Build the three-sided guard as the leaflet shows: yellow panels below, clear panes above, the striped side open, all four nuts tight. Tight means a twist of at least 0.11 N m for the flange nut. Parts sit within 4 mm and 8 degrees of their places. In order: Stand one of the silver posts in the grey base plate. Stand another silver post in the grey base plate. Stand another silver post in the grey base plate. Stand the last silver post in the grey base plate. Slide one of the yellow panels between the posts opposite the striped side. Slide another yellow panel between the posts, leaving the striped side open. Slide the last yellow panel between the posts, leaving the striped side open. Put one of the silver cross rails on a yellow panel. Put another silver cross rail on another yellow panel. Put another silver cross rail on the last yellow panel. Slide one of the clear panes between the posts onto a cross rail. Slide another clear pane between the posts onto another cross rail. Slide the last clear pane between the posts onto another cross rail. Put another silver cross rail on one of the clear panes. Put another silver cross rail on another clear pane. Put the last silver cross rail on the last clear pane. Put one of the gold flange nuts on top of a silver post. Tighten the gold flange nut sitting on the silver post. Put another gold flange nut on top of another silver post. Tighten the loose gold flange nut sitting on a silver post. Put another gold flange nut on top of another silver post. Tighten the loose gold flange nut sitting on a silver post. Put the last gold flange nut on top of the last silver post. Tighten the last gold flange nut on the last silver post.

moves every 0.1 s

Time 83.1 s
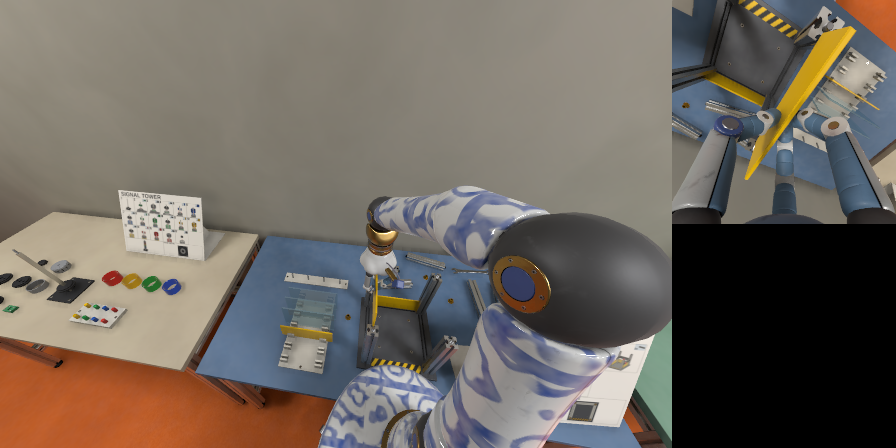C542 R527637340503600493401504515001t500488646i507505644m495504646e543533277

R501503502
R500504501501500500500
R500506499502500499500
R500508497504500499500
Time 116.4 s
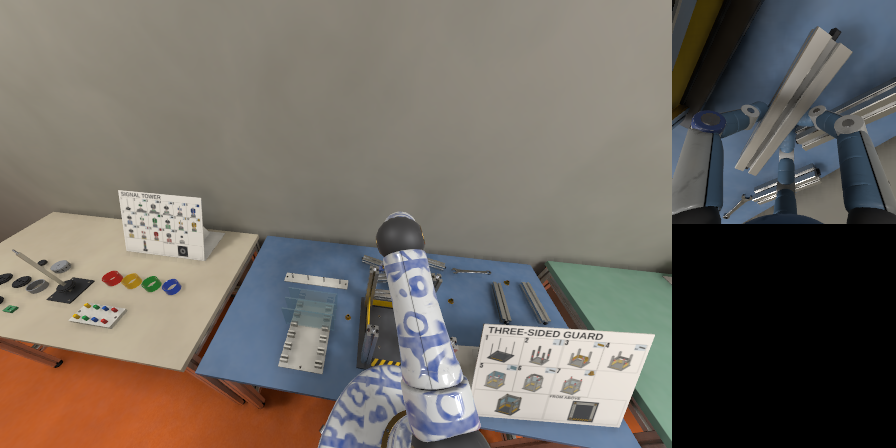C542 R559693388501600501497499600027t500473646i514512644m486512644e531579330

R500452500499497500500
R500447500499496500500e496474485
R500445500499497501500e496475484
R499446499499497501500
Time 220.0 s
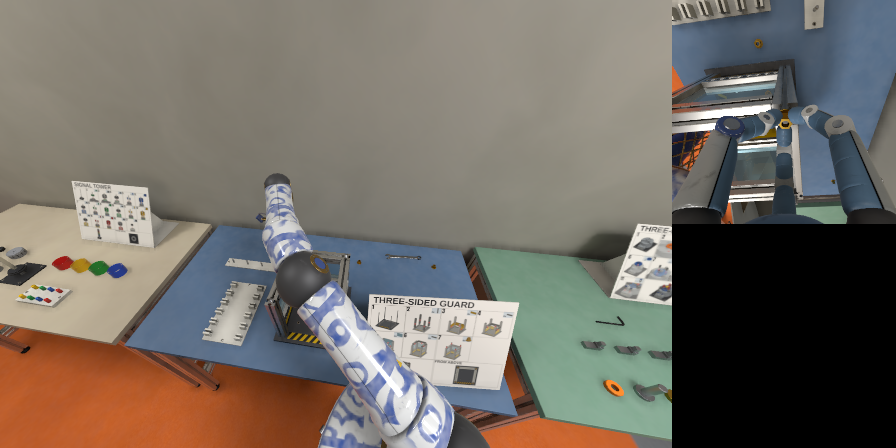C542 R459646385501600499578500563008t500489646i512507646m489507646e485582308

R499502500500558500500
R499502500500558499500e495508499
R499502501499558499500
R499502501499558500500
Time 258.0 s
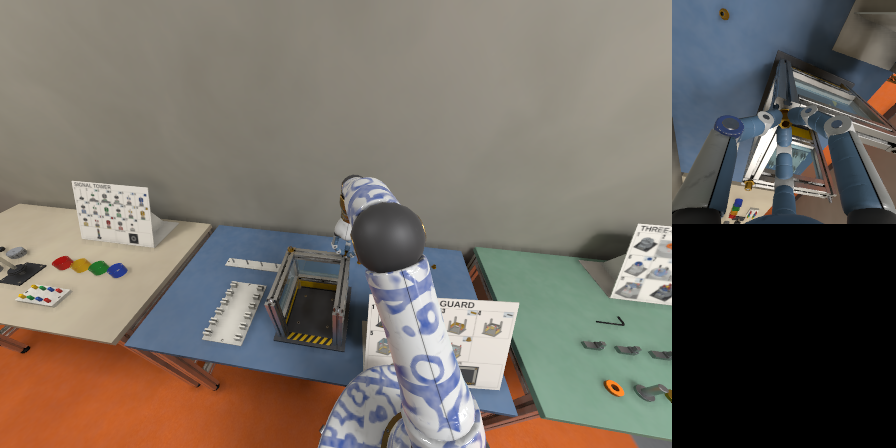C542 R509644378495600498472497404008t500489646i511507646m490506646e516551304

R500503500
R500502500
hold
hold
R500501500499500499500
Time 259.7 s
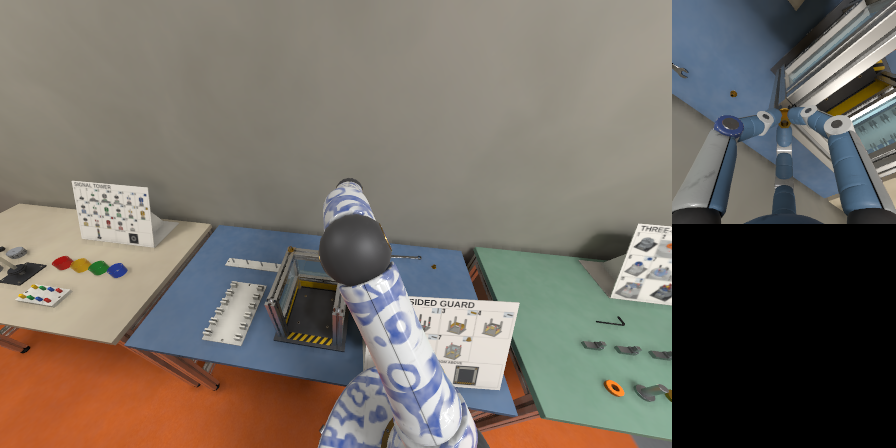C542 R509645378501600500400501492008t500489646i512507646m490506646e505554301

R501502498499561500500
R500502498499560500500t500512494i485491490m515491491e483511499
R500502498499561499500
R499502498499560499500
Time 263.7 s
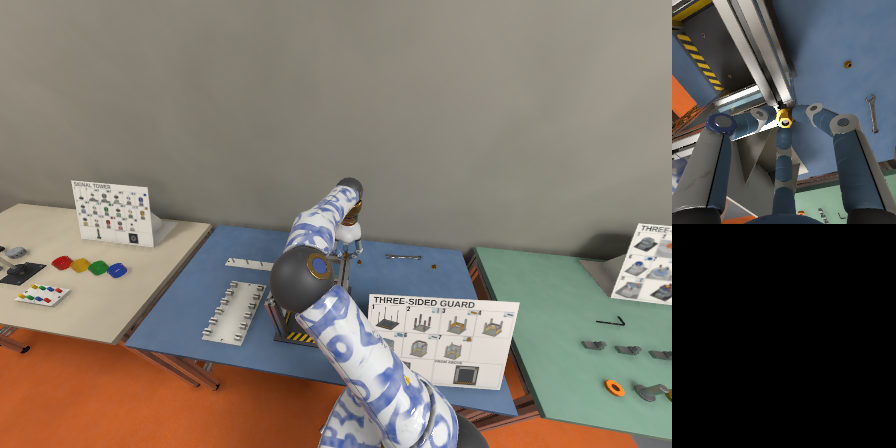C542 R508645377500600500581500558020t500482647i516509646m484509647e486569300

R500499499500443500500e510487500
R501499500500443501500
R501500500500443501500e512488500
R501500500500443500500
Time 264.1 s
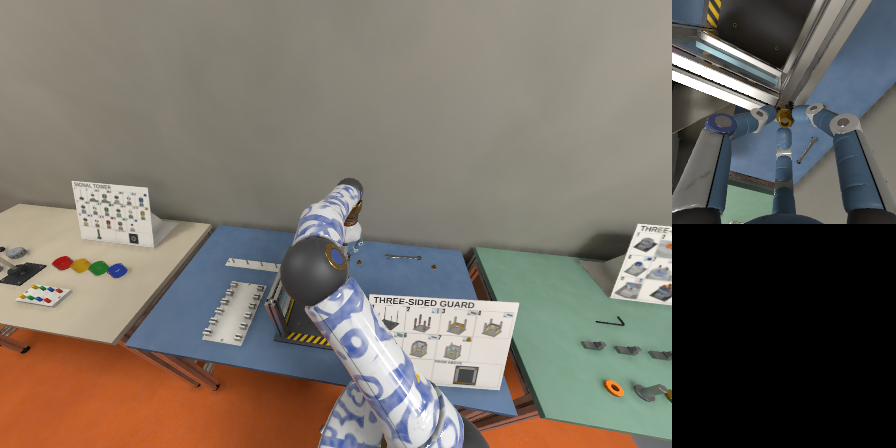C542 R509645377500600499511501599020t500482647i516509646m484509647e491563300

R501499500500443500500
R500499500500443500500e514489501
R501499501500443500500
R500500501500443500500e513491502
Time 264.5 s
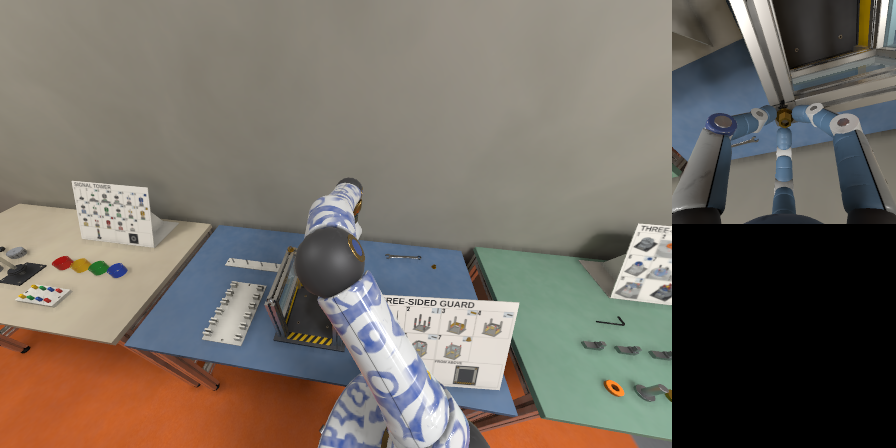C542 R509645377501600499433501574020t500482647i516509646m484509647e498558300

R500500501500443501500
R501500500500443501500e514492501
R501499501500443500500
R499500500500443500500
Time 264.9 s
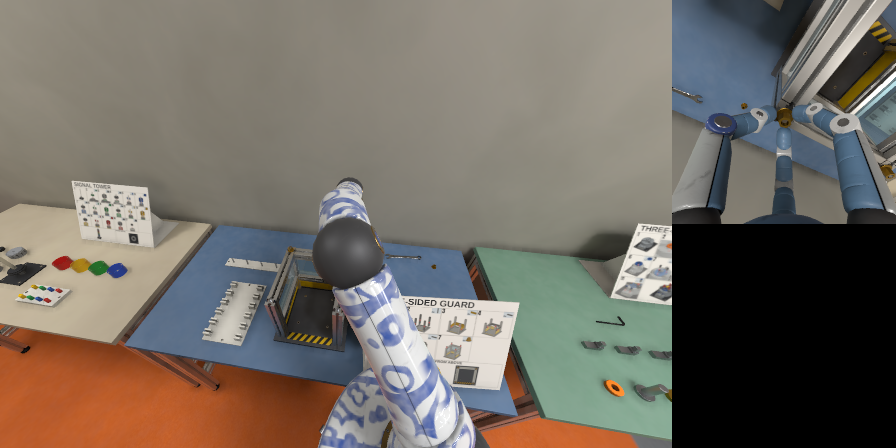C542 R509645378501600499400501499020t500482647i516509646m484509647e504555301

R499499501500443500500e514493502
R500500500500455500500t500505500i496498500m505497500
R500502500500478500500
Rt500505500i496498500m505497500
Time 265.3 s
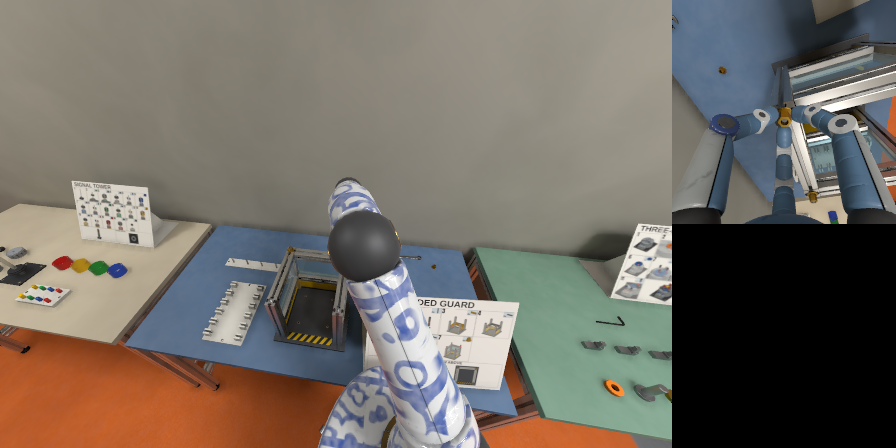C542 R509645378501600499419501441014t500486647i514508647m487507647e508553302

Rt500505500i496497500m504497500
R500500500500513500500i496497500
R501500499500535500500t500504498i494497497m506496496e490504498
R501500499500551500500t500508495i488494493m512493492
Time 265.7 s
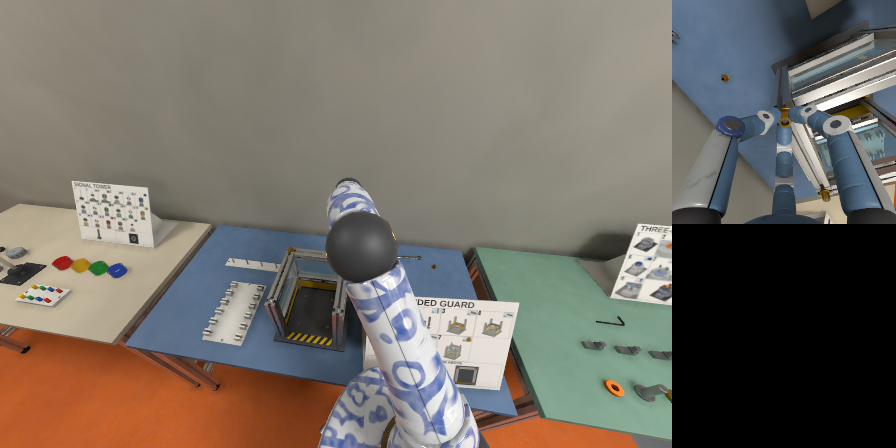C542 R509645378501600499408501461009t500488647i512507647m489507648e506554302

R500500499500556500500t500511493i485492490m516490489
R500500499500556500500e484508497
R500500498500556500500t500512493m516490489
R500500498500557499500t500511494i485493491
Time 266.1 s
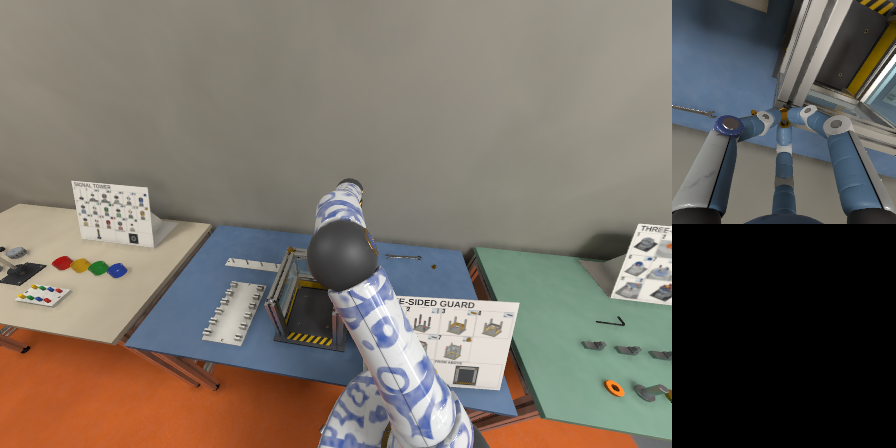C542 R509646378500600500409500542008t500489646i511506646m490506647e501557301

R500499498499557500500e485510498
R499499498499556500500
R499499498499556500500
R499499499500556500500e485512499
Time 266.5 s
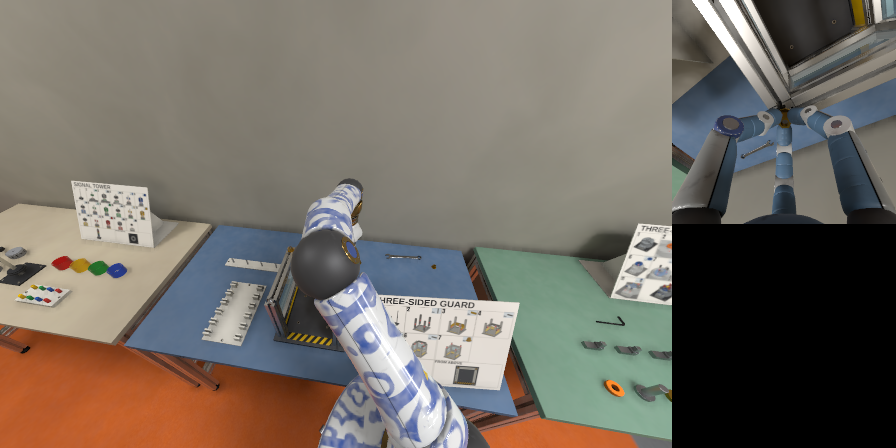C542 R509645377500600499470501595008t500489646i511506646m490507647e495561300

R499499499500556500500
R498499499499556500500
R498499499499556500500e487514500
R498499499500556500500
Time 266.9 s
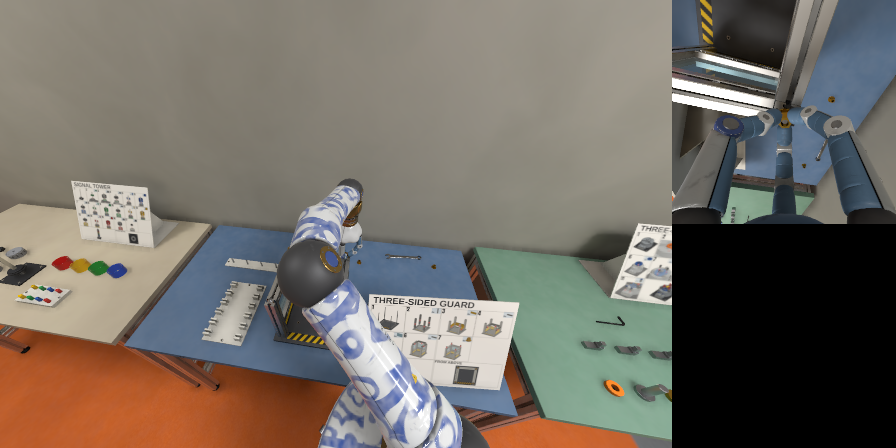C542 R508645377500600499550500586008t500489646i511507646m490507647e488566300

R498499499500556500500e487515500
R499499500500557500500
R498499500499557500500i484493490m516488488
R499499500500556500500e491514502
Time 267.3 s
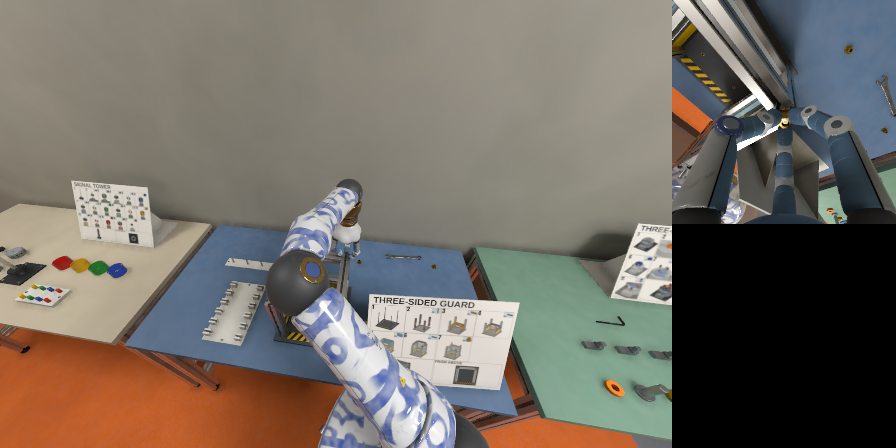C542 R508645377500600500598500521008t500489646i511507646m490507647e484572300

R499499501500556500500
R499499501500557500500e492515502
R500499501500556500500
R500499501500556500500
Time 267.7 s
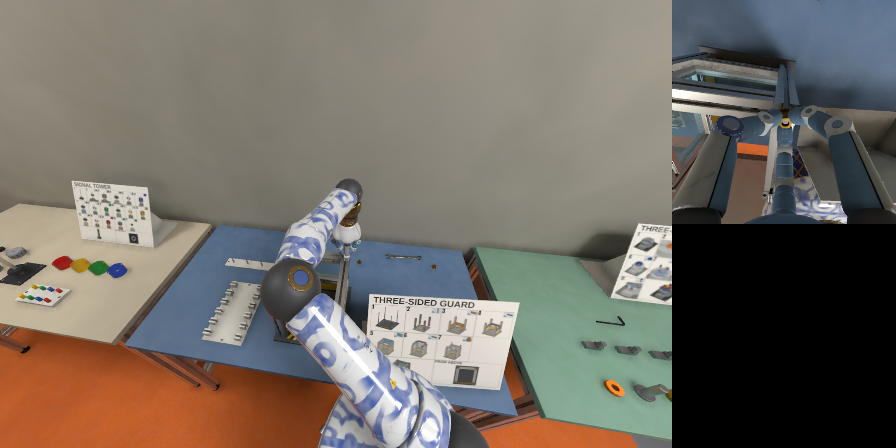C542 R508645378501600500581499442008t500489646i511507646m490507647e480578301

R500499501500556500500e494514503
R501498501500556500500t500505498i491496496m508494495
R501498501500556500500t500499500i500499500m500500501
R501499500500545500500i501500500m499500500e497510502
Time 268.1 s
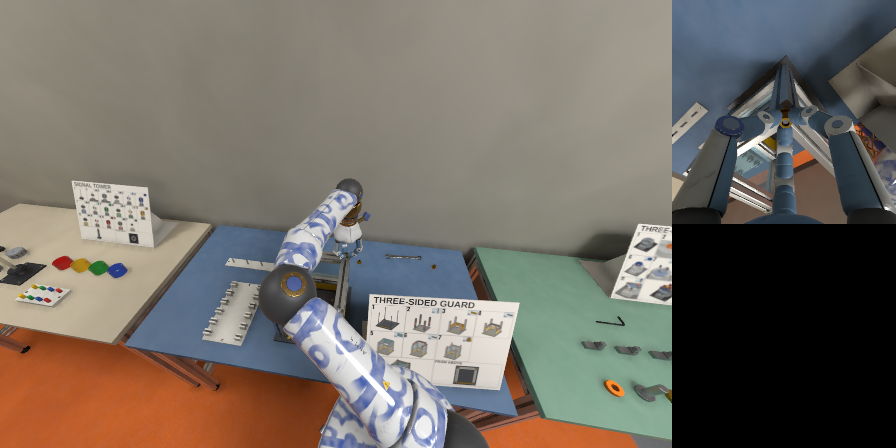C542 R508645378500600500512500401009t500489646i512507647m490507647e478583302

R501499500500522500500t500498500i501501500m498501500
Ri501502499m498500499
Rt500497499i502502499m498501499
Ri503502499m497501499
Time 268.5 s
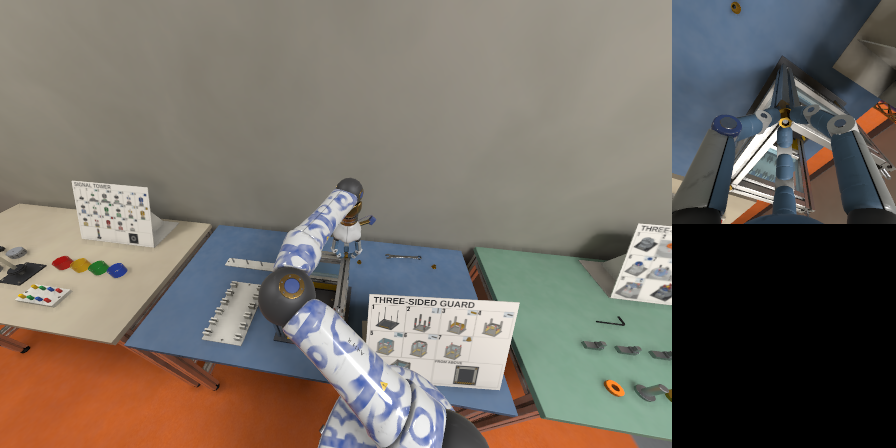C542 R509645378500600500492500400014t500486646i514508646m487508647e478585302

R500500500t500498500i502501500m498501500
R500499500500488499500t500498501m498501501
R499499500499465499500t500498501
R499499499499449500500t500498501m499500500e504489498
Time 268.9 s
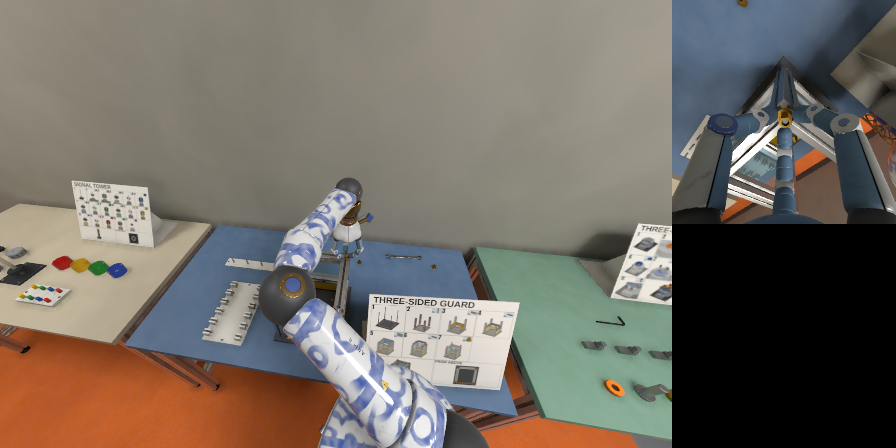C542 R508645378501600499516499401019t500484646i516510646m485510647e479583302

R499499499500443500500
R499499499500442500500e504488497
R500499499500443500500t500499500
R500500499500443501500e506487497
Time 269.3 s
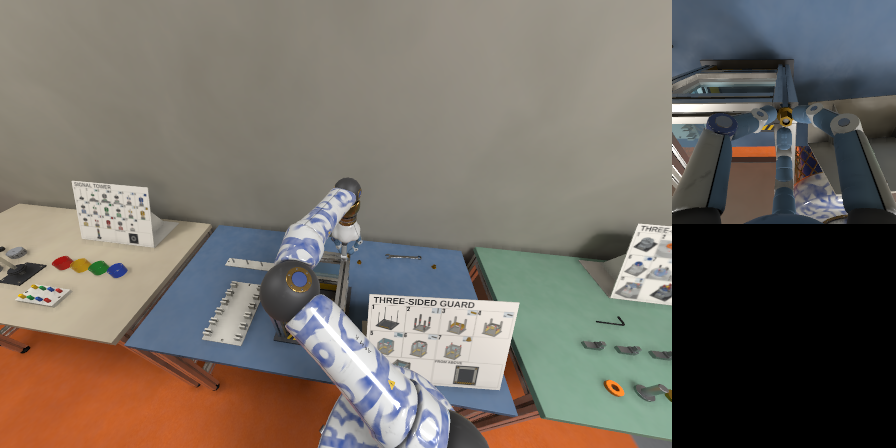C542 R508645378502600500584498446020t500482647i516510646m484509647e481578301

R500500499500443501500
R500500499500442500500
R501499499500442500500e508486498
R501499499500442501500
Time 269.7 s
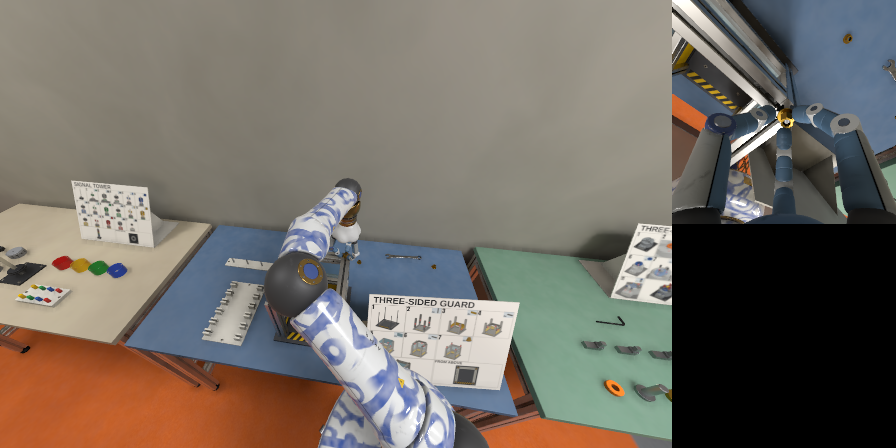C542 R508645377501600500596499527020t500482647i516510646m484509647e484572300

R501499499500442501500
R501499500500443500500e511486499
R501499500500443500500
R500500500500443500500e512488500
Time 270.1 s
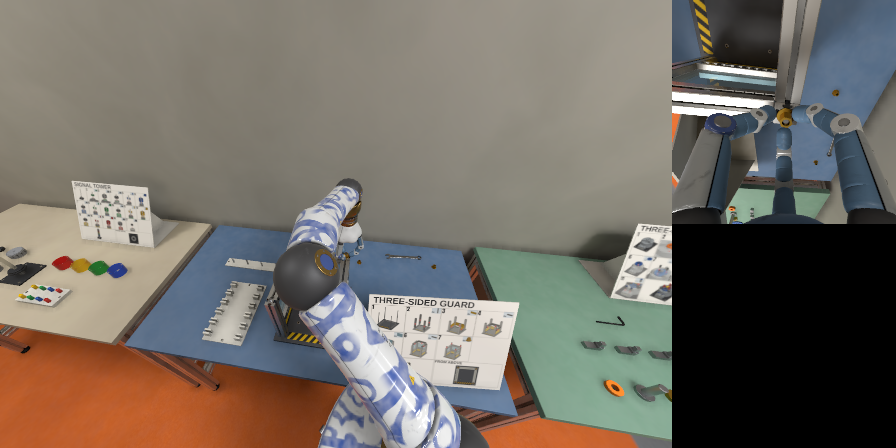C542 R508645377501600500543500590020t500482647i516510646m484509647e489566299

R501500500500443500500
R501500500500442500500e513488501
R501499500500443501500
R501499500500443501500e514490502
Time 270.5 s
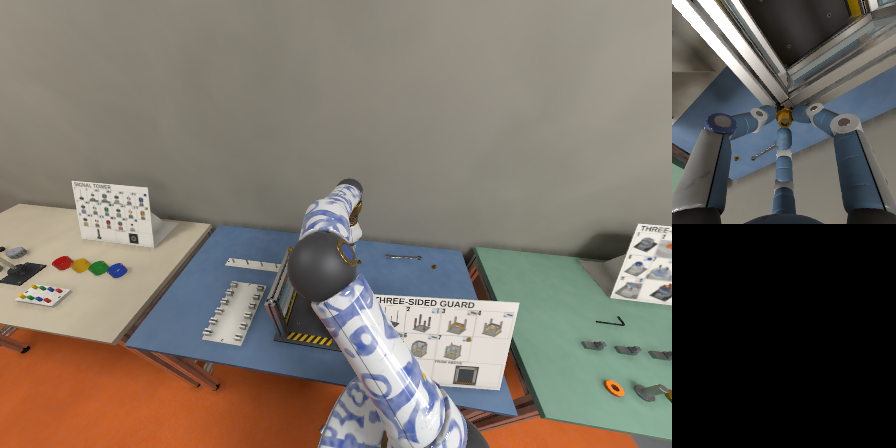C542 R509645377500600500461500592020t500482647i516510646m484509647e495560300

R501499500500443500500
R500500501500443500500
R500499501500443500500
R501499501500442500500e513493503
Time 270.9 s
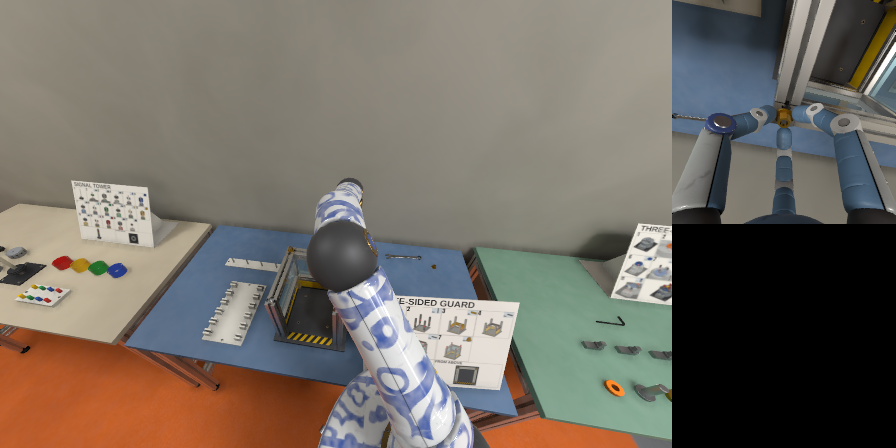C542 R509645378500600499405500532020t500482647i516510646m484509647e502556301

R500500500500443500500
R499500501500443500500
R500500501500442500500e513495503
R500500500500455500500t500505500i497498501m504497500
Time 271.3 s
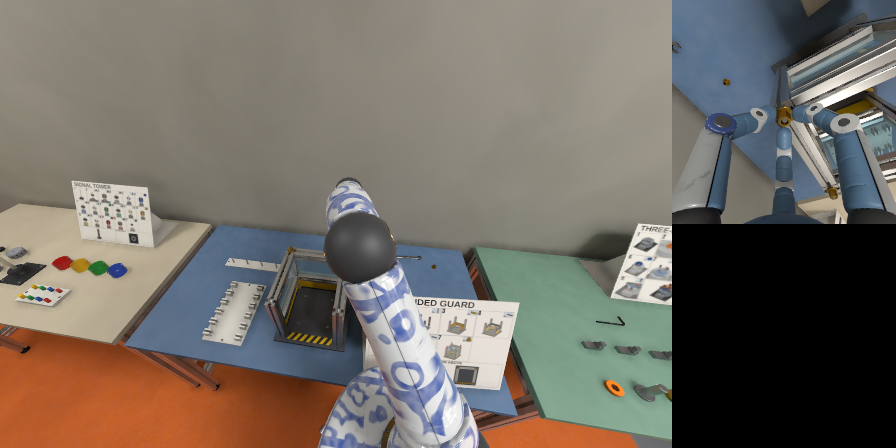C542 R509645378501600499409501459020t500482647i516510646m484509647e507553302

R499501500500478500500
R500502500t500505500i496498500m504497500
Rt500505500i495497500m505497500
R500500499500513500500t500504500i495497500
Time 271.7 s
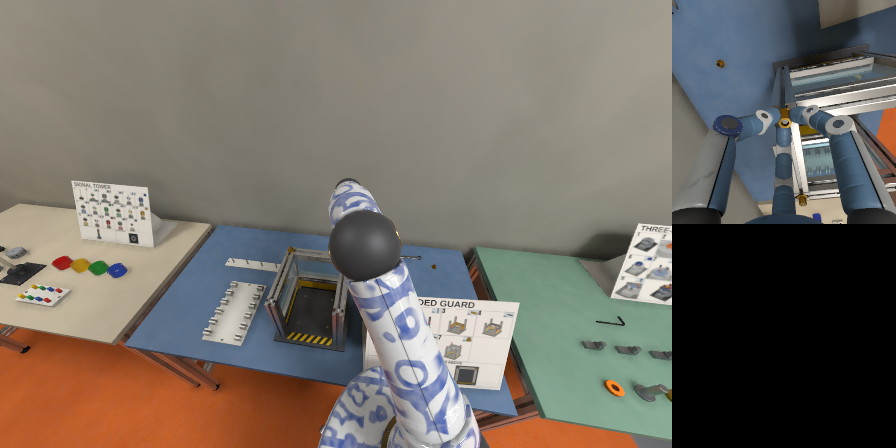C542 R509646378501600499425500434011t500487647i513508647m488506647e508553302

R501500499500534500500t500502499i497498499m503499499
R501500499500550500500t500507496i491495494m509495494e487506498
R500500499500556500500t500511493i486493490m515491490
R500500499500557500500t500512493i485492490m516490489
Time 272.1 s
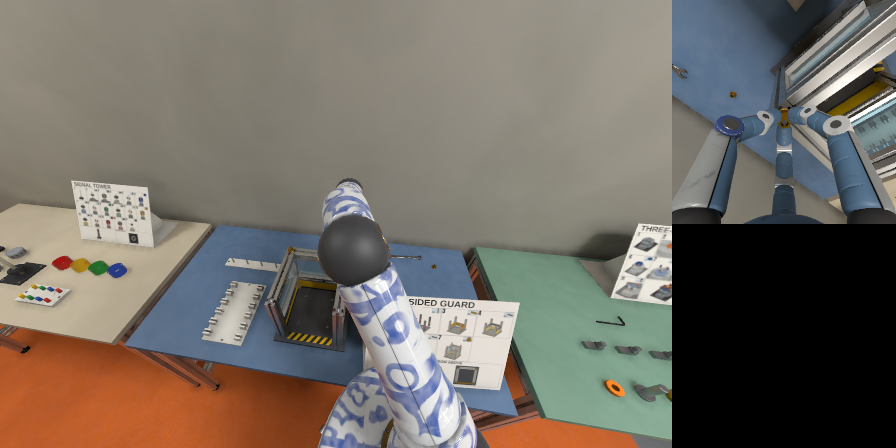C542 R509646378501600499400501492008t500488646i511506646m489506647e504555301

R501500499500556500500e485508498
R500499499500556500500i485492491
R500499498500556499500
R500500498500557499500e484510498
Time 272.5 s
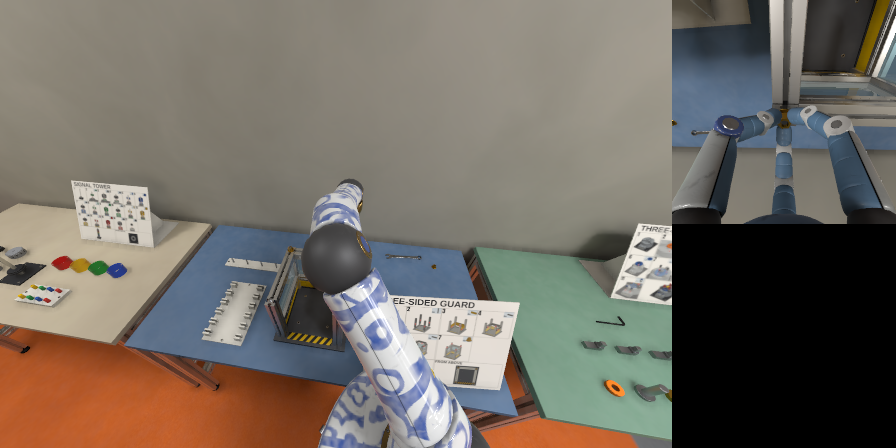C542 R509646377500600500426500568008t500489646i511507646m489506647e498558300

R499500498500557500500m516490489
R499500499500556500500i485491490e484512499
R499499499499556500500
R499500499499556500500e485514499
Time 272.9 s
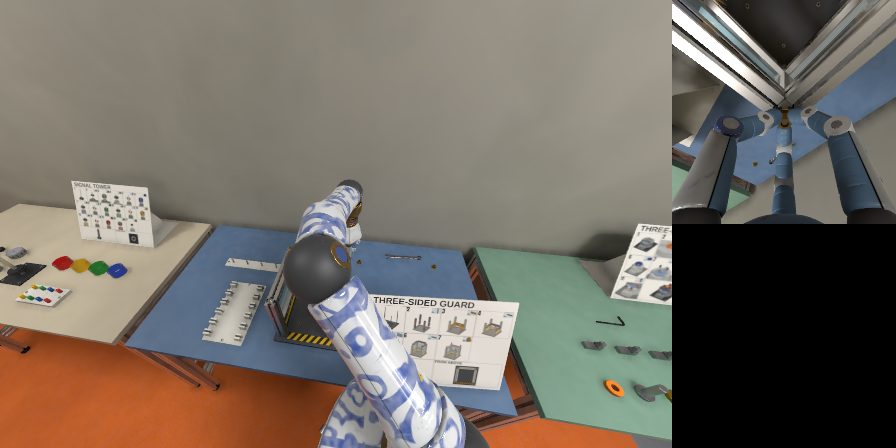C542 R509646377500600500501500600008t500489646i511507646m489506646e492563300

R499500499500557500500
R499499499500556499500
R498499499499556499500e487515500
R499499499500556500500
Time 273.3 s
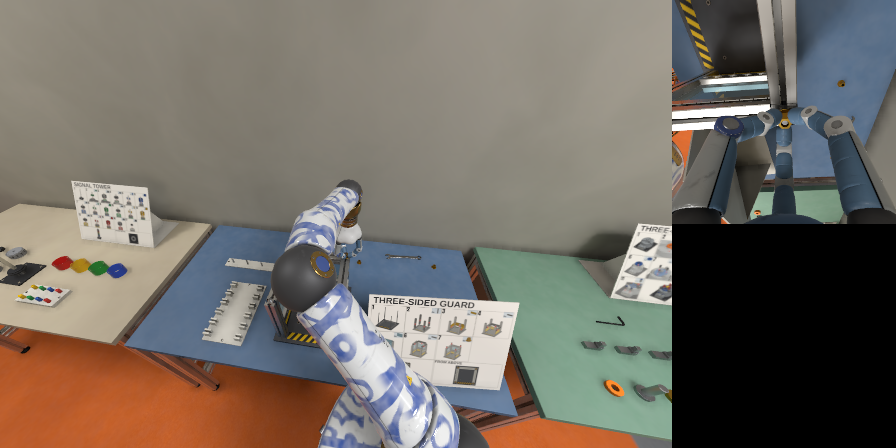C542 R508646377501600500575499567008t500489646i511507646m489507646e486569299

R499500500500556500500e489516501
R499500500500556500500
R499499500500557500500
R499499500500556500500e492515503
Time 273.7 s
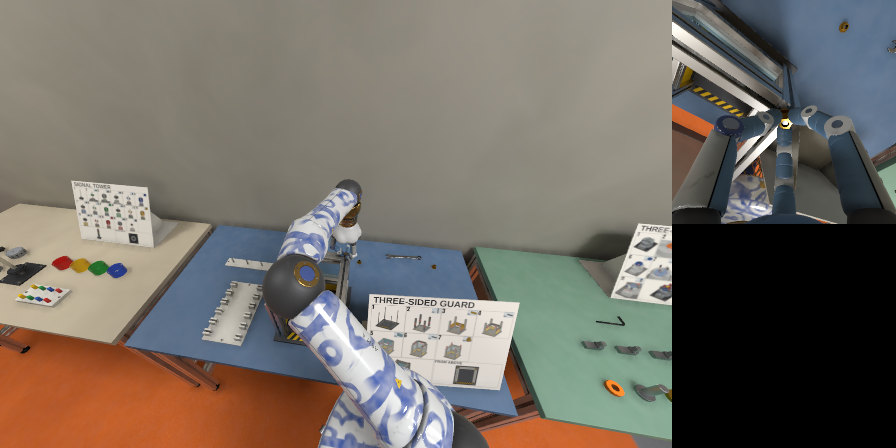C542 R508646377501600500599499490008t500489646i512507646m490507646e482575300

R499499501500556500500
R499499501500556500500
R500499501500556500500t500510495i483491490m515488490e495514504
R500499501500556500500t500505497i491496495m508494495
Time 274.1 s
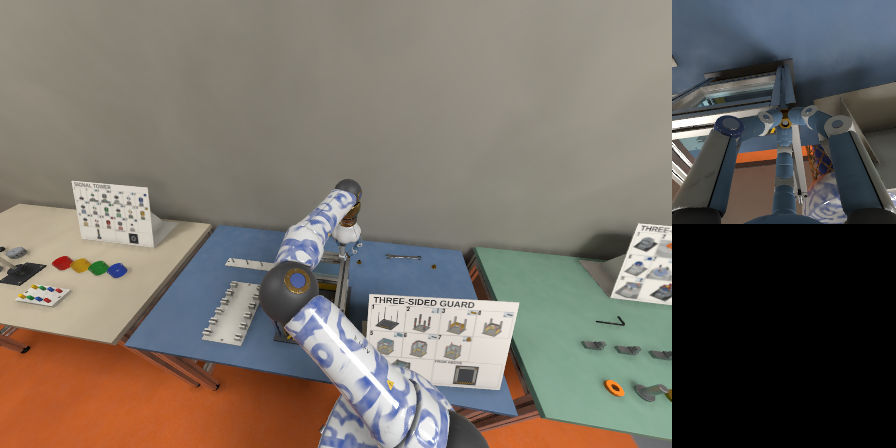C542 R508646378501600500560499420008t500489646i512507646m490506646e479581301

R500499501500557500500t500501500i500501500m500501500e496513504
R500499501500544500500t500499500i501500500m499501500
R500499500500522500500t500498500i501501500m498501500
Rt500498500i501501500
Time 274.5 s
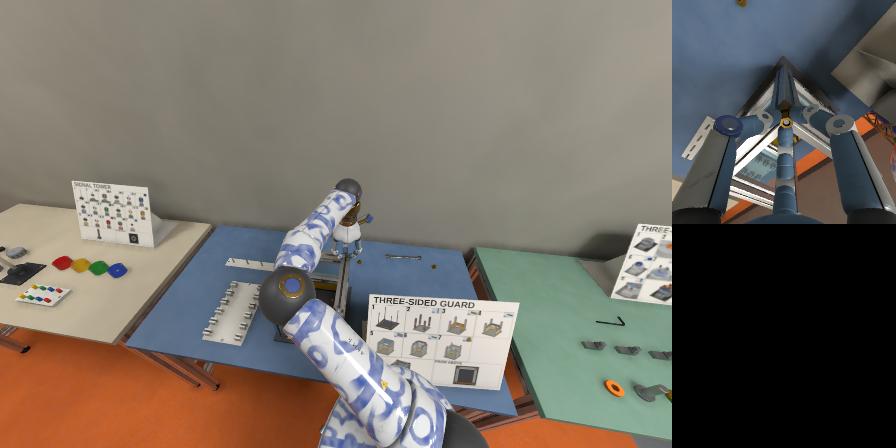C542 R508646378501600500503500400012t500488646i514508647m488508647e478585302

Rt500497500i501502500m498501500
Rt500497500i502502499m497501500
Rm498501500
Rt500498500i501500500m498500500
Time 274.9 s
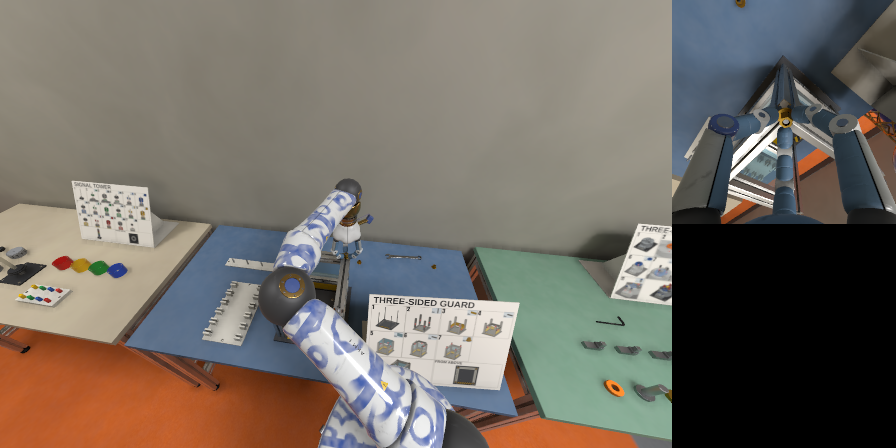C542 R508646378501600500503500400017t500484646i516510646m486509646e478585302

R501500500500487500500t500498500
R501498500500465500500e503493500
R500497499500449500500t500498501m499500500
R500498499500443500500e505488498
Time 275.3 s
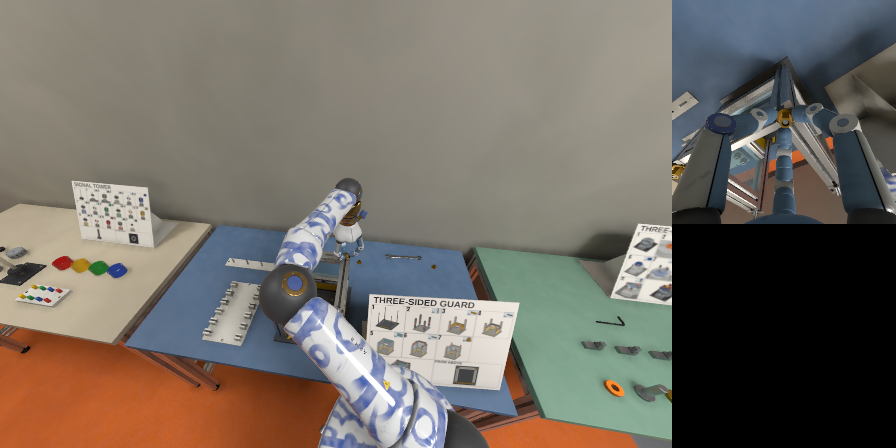C542 R508645378501600500545499411019t500482646i516509647m485509647e479582301

R500500499500442500500
R500500499500442500500
R500499499500443501500e506487498
R500499499500443501500
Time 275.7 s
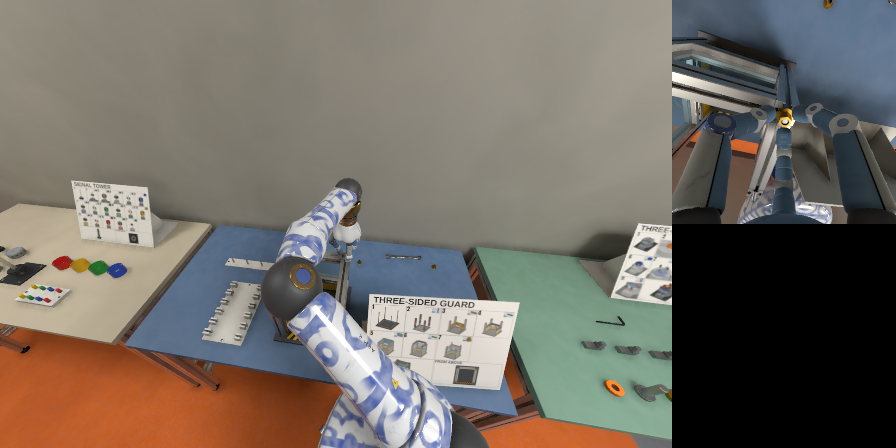C542 R508645378501600500597499475020t500481647i516509647m484509647e482576300

R500500499500442500500
R500500499500443500500e509486498
R501499500500443500500
R501500500500442500500e510486499
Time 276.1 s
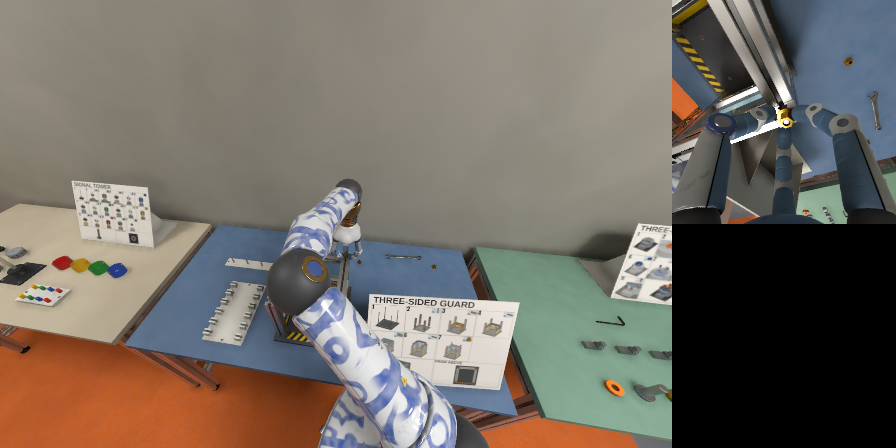C542 R508645377501600500583499556020t500481647i516509647m484509647e486570300

R501500499500442501500
R500500499500443501500e512486500
R501499500500443500500
R501499500500443500500
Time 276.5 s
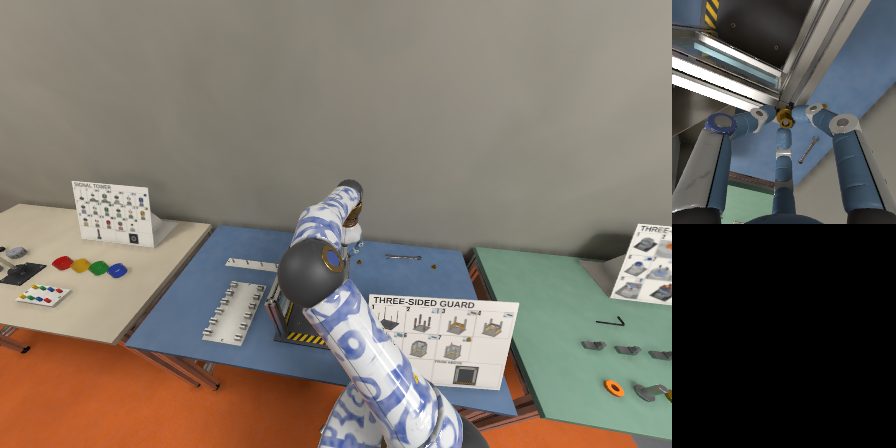C542 R509646377500600500513500599020t500481647i516509647m484509647e491564299

R501499500500443500500e514489501
R501500501500442500500
R500500501500443500500
R501499501500442501500e514490502
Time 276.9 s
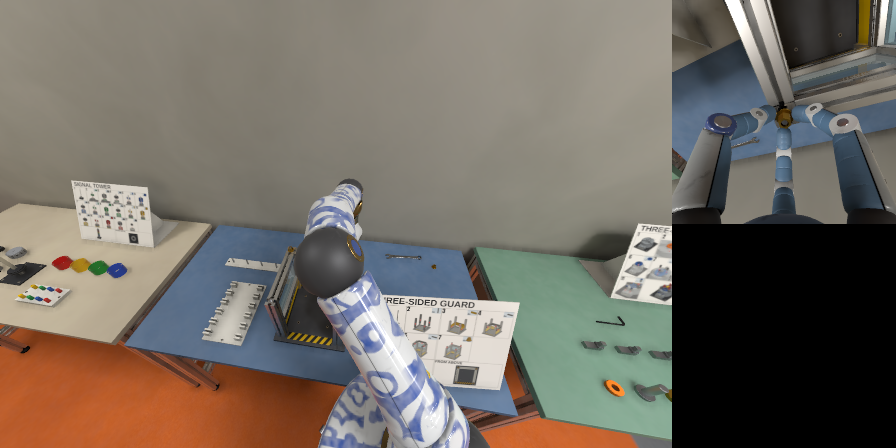C542 R509646377501600500434501575020t500481647i516509647m484509647e498559300

R501499500500442501500
R500500501500442500500
R500500501500443500500e514493503
R500500501500443500500
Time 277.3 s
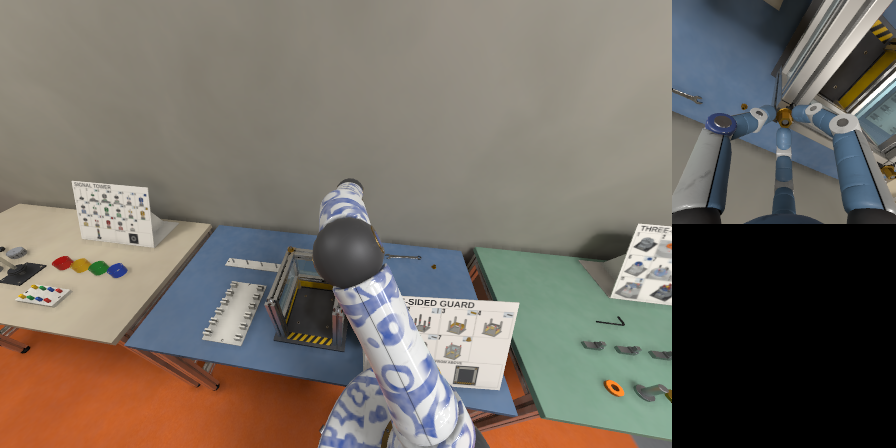C542 R509646378500600499400500500020t500481647i516509647m484509647e504555302

R499500500500442500500
R499500500500443500500e513495502
R500500500500456501500t500506500i496497500m504498500
R500501500500477500500
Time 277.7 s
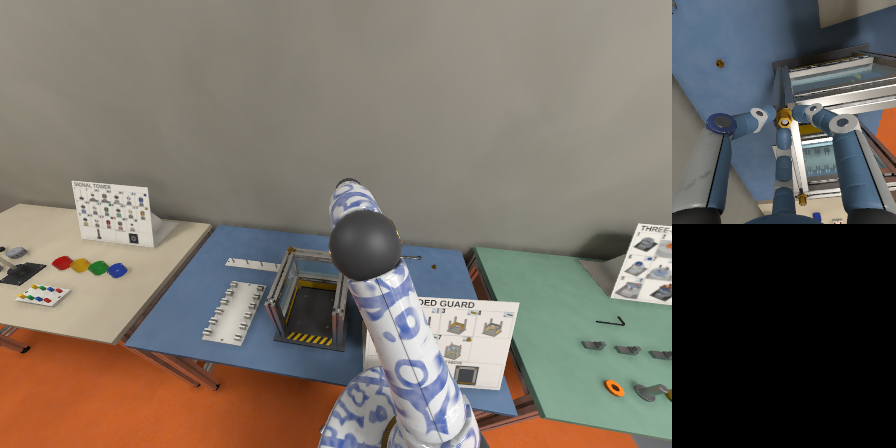C542 R509646378501600499429500430019t500483647i515509647m485509647e509553303

R500501500t500506500i495497500m504498500
Rt500505500i495498500m505497500
R500501500500513500500t500502499i498499499m501499499
R501501500500535500500t500505497i493496496m506497496e490504498
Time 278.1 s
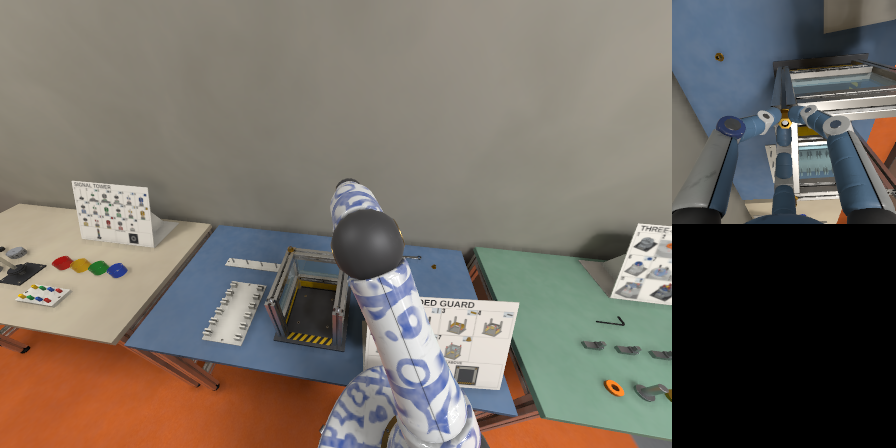C542 R509646378501600499428500430010t500488647i513506648m488507647e509553303

R501501499500551500500t500509494i487494492m511493492
R500501499500556500500t500512493i483492490m516490490
R500500499500557500500e485507497
R500500499500557500500
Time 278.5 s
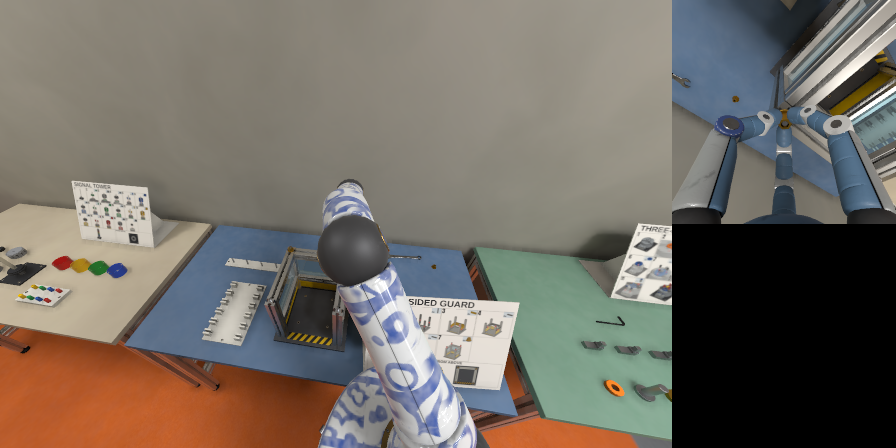C542 R509646378500600499400500501008t500489646i511506646m488507646e503555302

R500500499500556499500e484509497
R501500499500556499500
R500500499500556499500e484510498
R500500499500557500500
